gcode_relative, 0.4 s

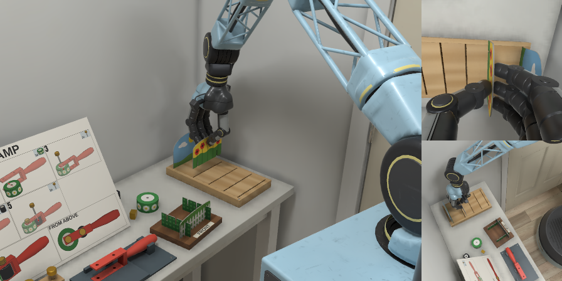R 877 -193 138, 12 3 -99, 96 25 12, 0, tips 0 -11 175, 30 9 177, 0 9 177, -30 9 177. Camera -268 657 812, 72 -54 -43, -59 -81 3

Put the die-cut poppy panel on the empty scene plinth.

G91 G1 X-57.4 Y64.5 Z14.1 A0.0 B-0.4 C1.5 S0.0
